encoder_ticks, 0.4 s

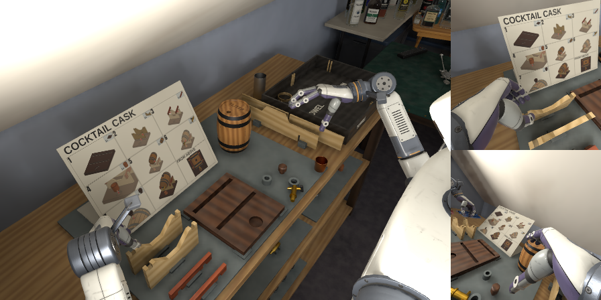R joints 3 35 37 111 94 -80 -24, 468 -371 1035, 33 56 -76, 74 34 57, 96, tips 15 -12 123, 21 106 124, 4 106 125, -13 107 122, -28 104 102. L joints 34 37 -18 101 58 -78 34, 594 214 955, -7 -48 -87, -100 4 6, 29, tips 15 -25 124, 21 -69 126, 4 -69 126, -12 -70 122, -27 -72 109. Torso joints 691. Camera 118 442 1653, 48 -58 -66, -77 -63 0
2085,2445,2471,3311,3116,1133,1770,96,15,-12,123,21,106,124,4,106,125,-13,107,122,-28,104,102,2435,2473,1848,3197,2703,1160,2435,29,15,-25,124,21,-69,126,4,-69,126,-12,-70,122,-27,-72,109,691

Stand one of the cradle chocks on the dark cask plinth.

2085,2445,2471,3311,3116,1133,1771,96,15,-12,123,21,106,124,4,106,125,-13,107,122,-28,104,102,2386,2442,1819,3189,2647,1222,2431,29,15,-25,124,21,-69,126,4,-70,126,-12,-70,122,-27,-72,109,691
